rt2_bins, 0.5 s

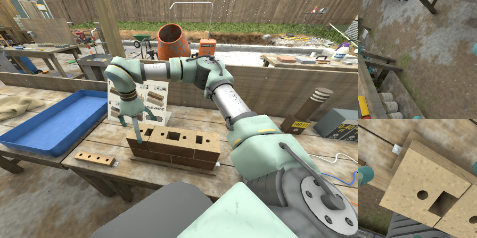R 512 -99 995, 0 1 -100, -70 -72 0, 137, tips 0 -66 146, 71 40 146, -71 41 147. L 374 571 1166, 67 47 -57, 37 -88 -29, 142, tips 0 82 146, 71 -41 147, -71 -41 147. Base. Head -33 41. Camera 97 -45 1373, 63 -41 -66, -55 -84 0

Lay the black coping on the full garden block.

0 102 44 131 128 128 128 9 128 128 128 128 128 128 128 128 128 128 127 128 128 128 128 0 128 128 128 128 128 128 128 128 128 128 128 128 128 128
